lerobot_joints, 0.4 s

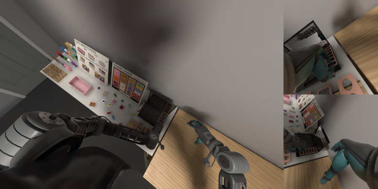R joints -17 43 -1 132 53 -68 -17, 379 -233 264, 0 1 -100, 70 71 1, 96, tips 15 -12 123, 21 106 124, 4 106 125, -13 107 122. L joints 5 9 -72 89 149 72 -97, 306 -71 42, 3 -4 -100, -100 -5 -3, 4, tips 17 -33 107, 18 -61 108, 7 -44 74, -10 -40 66. Torso joints 718. Base. Head 35 69. Camera 206 32 897, 30 21 -93, 57 -82 0
{"right_j1.pos": -16.5, "right_j2.pos": 42.6, "right_j3.pos": -1.3, "right_j4.pos": 131.7, "right_j5.pos": 52.6, "right_j6.pos": -68.3, "right_j7.pos": -17.4, "right_grip.pos": 100, "right_thumb_x.pos": 15.0, "right_thumb_y.pos": -12.1, "right_thumb_z.pos": 123.1, "right_index_x.pos": 21.1, "right_index_y.pos": 105.7, "right_index_z.pos": 124.2, "right_middle_x.pos": 4.0, "right_middle_y.pos": 106.4, "right_middle_z.pos": 125.3, "right_ring_x.pos": -12.5, "right_ring_y.pos": 106.7, "right_ring_z.pos": 121.6, "left_j1.pos": 5.0, "left_j2.pos": 8.9, "left_j3.pos": -71.8, "left_j4.pos": 89.4, "left_j5.pos": 149.1, "left_j6.pos": 72.4, "left_j7.pos": -96.6, "left_grip.pos": 4, "left_thumb_x.pos": 17.4, "left_thumb_y.pos": -33.0, "left_thumb_z.pos": 106.7, "left_index_x.pos": 18.1, "left_index_y.pos": -60.5, "left_index_z.pos": 108.1, "left_middle_x.pos": 6.6, "left_middle_y.pos": -43.6, "left_middle_z.pos": 73.9, "left_ring_x.pos": -10.3, "left_ring_y.pos": -40.4, "left_ring_z.pos": 66.3, "t1.pos": 718.5, "forward.pos": 0.0, "left.pos": 0.0, "turn_left.pos": 0.0, "pan.pos": 34.9, "tilt.pos": 68.8}

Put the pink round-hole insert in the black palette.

{"right_j1.pos": -16.4, "right_j2.pos": 42.6, "right_j3.pos": -1.4, "right_j4.pos": 131.7, "right_j5.pos": 52.6, "right_j6.pos": -68.4, "right_j7.pos": -17.3, "right_grip.pos": 100, "right_thumb_x.pos": 14.9, "right_thumb_y.pos": -12.0, "right_thumb_z.pos": 123.1, "right_index_x.pos": 21.1, "right_index_y.pos": 105.6, "right_index_z.pos": 124.2, "right_middle_x.pos": 3.9, "right_middle_y.pos": 106.3, "right_middle_z.pos": 125.3, "right_ring_x.pos": -12.6, "right_ring_y.pos": 106.7, "right_ring_z.pos": 121.6, "left_j1.pos": -1.6, "left_j2.pos": 7.9, "left_j3.pos": -77.6, "left_j4.pos": 90.9, "left_j5.pos": 142.5, "left_j6.pos": 77.1, "left_j7.pos": -93.5, "left_grip.pos": 4, "left_thumb_x.pos": 17.5, "left_thumb_y.pos": -32.8, "left_thumb_z.pos": 106.7, "left_index_x.pos": 18.1, "left_index_y.pos": -60.5, "left_index_z.pos": 108.0, "left_middle_x.pos": 6.6, "left_middle_y.pos": -43.7, "left_middle_z.pos": 73.3, "left_ring_x.pos": -10.3, "left_ring_y.pos": -40.4, "left_ring_z.pos": 66.4, "t1.pos": 718.1, "forward.pos": 0.0, "left.pos": -0.1, "turn_left.pos": 0.0, "pan.pos": 34.9, "tilt.pos": 68.8}
